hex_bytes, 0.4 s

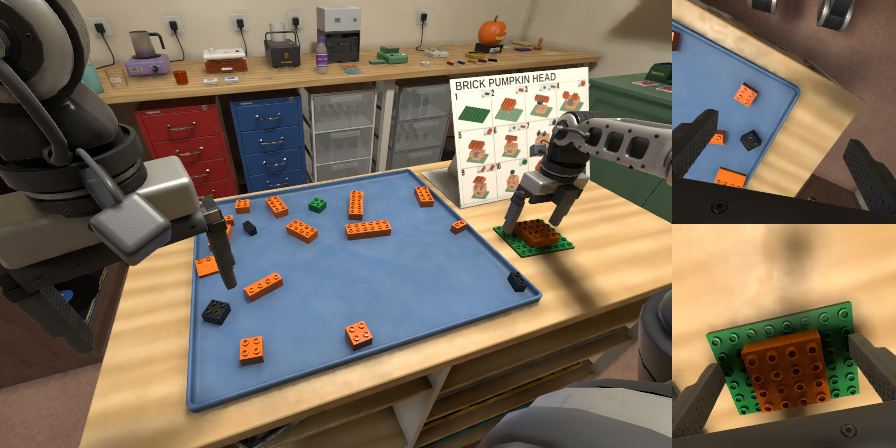R 425 413 520, 0 100 0, 98 0 22, 108. L -158 227 171, 0 100 0, -84 0 -55, 110. Base. Camera 1224, 0 62 78, 100 0 0

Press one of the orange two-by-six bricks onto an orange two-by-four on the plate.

861652699800800800046800800800800800800000800800800
